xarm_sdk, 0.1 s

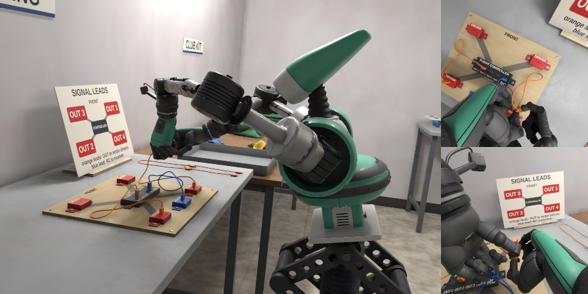R 535 22 120, 38 59 -71, 89 -44 11, 3, tips 18 34 106, 18 58 107, 7 45 62, -10 42 56, -22 42 51. L 524 26 132, -23 -70 -67, -34 -59 73, 12, tips 17 -28 106, 17 -66 108, 6 -44 74, -10 -40 66, -21 -39 60. Base. Camera 45 1324 419, 24 -95 -19, -96 -26 8
right.set_servo_cartesian([534.9, 22.3, 119.7, 171.0, -43.9, 70.1])
right.set_gripper_position(22)
right.move_thumb(17.7, 34.4, 106.0)
right.move_index(18.3, 58.4, 107.4)
right.move_middle(6.6, 45.4, 62.4)
right.move_ring(-10.4, 42.4, 55.8)
right.move_little(-21.8, 41.7, 50.5)
left.set_servo_cartesian([524.3, 25.8, 131.7, 132.4, -6.1, -23.8])
left.set_gripper_position(106)
left.move_thumb(17.3, -28.0, 106.2)
left.move_index(17.4, -66.0, 107.7)
left.move_middle(6.4, -43.9, 74.5)
left.move_ring(-9.7, -39.8, 66.4)
left.move_little(-21.4, -38.8, 59.9)
base.move(0.0, 0.0, 0.0)

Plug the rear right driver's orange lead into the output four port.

right.set_servo_cartesian([534.5, 22.6, 120.0, 171.0, -43.9, 70.2])
right.set_gripper_position(0)
right.move_thumb(17.9, 41.2, 102.5)
right.move_index(19.6, 52.1, 104.6)
right.move_middle(6.6, 44.6, 63.2)
right.move_ring(-10.6, 42.7, 55.5)
right.move_little(-21.4, 41.7, 50.5)
left.set_servo_cartesian([527.7, 17.8, 125.2, 132.4, -6.2, -23.6])
left.set_gripper_position(110)
left.move_thumb(17.3, -27.5, 106.5)
left.move_index(17.4, -65.8, 108.3)
left.move_middle(6.5, -44.0, 75.1)
left.move_little(-21.2, -38.7, 59.9)
